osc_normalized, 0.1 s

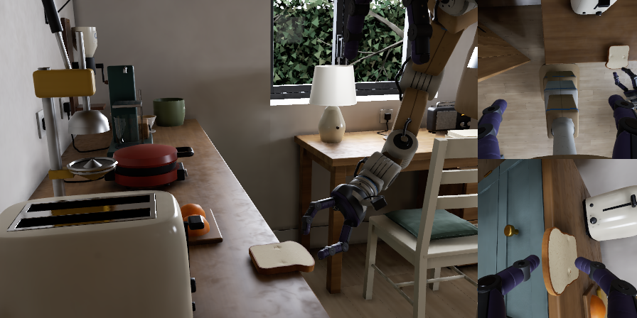R 296 -288 31, 80 42 -44, 52 -10 85, 45, tips 0 -31 146, 0 30 146. L 347 13 404, 0 0 -100, 0 -100 0, 126, tips 0 75 146, 0 -74 147. Camera 599 473 412, -19 -95 -25, -98 20 -2

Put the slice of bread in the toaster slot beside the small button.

[-0.002, -0.012, -0.032, -0.089, -0.077, 0.158, 0.29, 0.000, 0.000, 0.000, 0.000, 0.000, 0.000, 0.000, 0.000, 0.000, 0.000, 0.000, 0.000, -1.00, 0.000, 0.000, 0.000, 0.000, 0.000, 0.000]
